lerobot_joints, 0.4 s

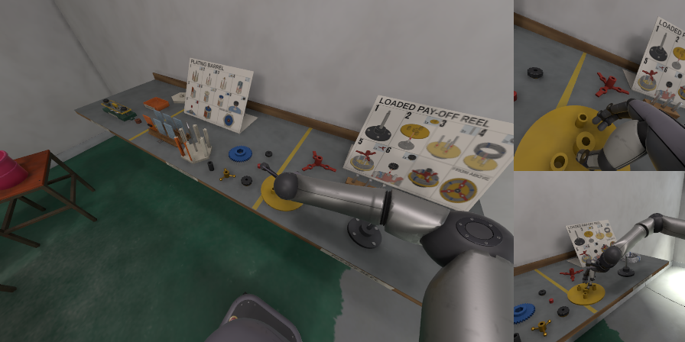R joints 102 7 71 100 53 71 -44, 502 152 51, 16 38 -91, 92 -39 0, 39, tips 13 13 104, 20 65 105, 5 65 105, -8 34 56. Torso joints 718. Base. Head 32 48. Camera 118 41 549, 57 35 -74, 52 -85 0
{"j1.pos": 101.8, "j2.pos": 6.8, "j3.pos": 70.7, "j4.pos": 99.6, "j5.pos": 53.1, "j6.pos": 71.5, "j7.pos": -44.0, "grip.pos": 48, "thumb_x.pos": 12.8, "thumb_y.pos": 13.4, "thumb_z.pos": 104.4, "index_x.pos": 19.8, "index_y.pos": 64.8, "index_z.pos": 105.4, "middle_x.pos": 5.2, "middle_y.pos": 65.0, "middle_z.pos": 105.3, "ring_x.pos": -8.4, "ring_y.pos": 33.6, "ring_z.pos": 55.5, "t1.pos": 717.8, "forward.pos": 0.0, "left.pos": 0.0, "turn_left.pos": 0.0, "pan.pos": 31.6, "tilt.pos": 47.9}

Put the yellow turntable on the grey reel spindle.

{"j1.pos": 98.5, "j2.pos": 6.1, "j3.pos": 68.8, "j4.pos": 98.4, "j5.pos": 49.3, "j6.pos": 69.8, "j7.pos": -42.7, "grip.pos": 35, "thumb_x.pos": 12.7, "thumb_y.pos": 18.9, "thumb_z.pos": 104.4, "index_x.pos": 19.8, "index_y.pos": 60.3, "index_z.pos": 105.4, "middle_x.pos": 5.2, "middle_y.pos": 60.5, "middle_z.pos": 105.3, "ring_x.pos": -8.4, "ring_y.pos": 33.6, "ring_z.pos": 56.4, "t1.pos": 717.9, "forward.pos": 0.0, "left.pos": 0.0, "turn_left.pos": 0.0, "pan.pos": 31.6, "tilt.pos": 47.9}
